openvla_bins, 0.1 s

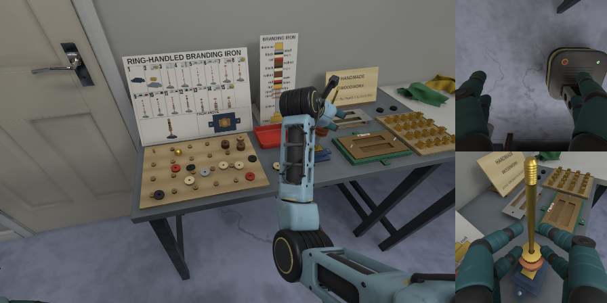R 297 -106 615, 65 -1 76, 65 54 -54, 18, tips 19 -17 131, 19 17 131, -19 20 132, -19 -19 132. L -402 337 389, 0 71 71, 98 -15 15, 112, tips 19 66 131, 19 -66 131, -19 -66 131, -19 66 131. Base. Head -12 45. Camera 1302, 0 -71 -71

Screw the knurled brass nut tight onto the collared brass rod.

128 128 128 128 135 134 42 128 128 128 128 128 128 128 128 128 128 128 128 128 128 128 128 128 128 255 128 128 128 128 128 128 128 128 128 128 128 128 128 128 128 128 128
